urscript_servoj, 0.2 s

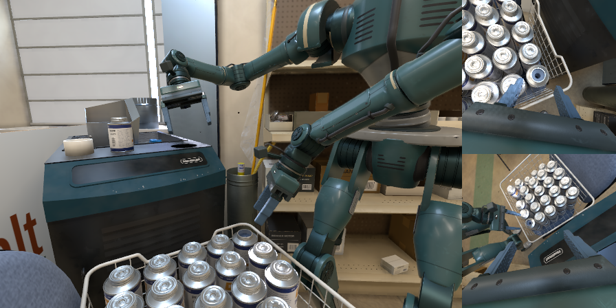R joints 23 71 -22 93 102 -81 -46, 432 -378 906, 11 52 -85, 83 -52 -21, 96. L joints 65 -12 -122 76 -146 47 -104, 362 -182 695, 35 -37 -86, -72 -69 0, 63. Torso joints 392. Camera 744 141 941, -65 -73 -20, -74 67 -1
servoj([0.4036, 1.2310, -0.3842, 1.6210, 1.7810, -1.4186, -0.8107]) # right
rq_move(32) # right
servoj([1.1312, -0.2011, -2.1328, 1.3339, -2.5425, 0.8174, -1.8169]) # left
rq_move(110) # left
set_torso([0.392])

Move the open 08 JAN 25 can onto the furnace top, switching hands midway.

servoj([1.0945, -0.2377, -2.1480, 1.2216, -2.5229, 0.7607, -1.8561]) # left
rq_move(117) # left
